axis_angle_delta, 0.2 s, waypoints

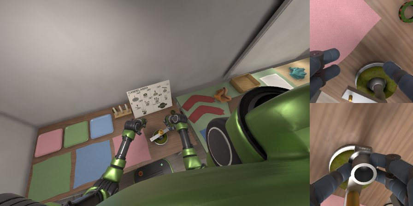R 370 -251 154, -6 -1 -100, -87 -49 6, 20, tips 0 -18 145, 12 19 146, -12 19 146. L 425 -32 167, 0 0 -100, 60 -80 0, 55, tips 0 37 145, 12 -36 146, -12 -35 146. Base. Head -20 58. Camera 96 -24 1073, 50 -18 -85, -34 -94 0

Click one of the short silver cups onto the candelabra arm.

right position: 0.0 0.0 -0.5; gripper: 0.5; thumb: 0.0 1.9 -0.8; index: 0.0 -1.6 -0.6; middle: 0.0 -1.9 -0.7
left position: 0.0 0.0 0.0; rotation: 0.69 0.60 -0.40 0.5; gripper: 5.5; thumb: 0.0 0.1 0.0; index: 0.0 0.0 0.0; middle: 0.0 0.0 0.0
base: 0.0 0.1 0.0
head: -0.1 0.0
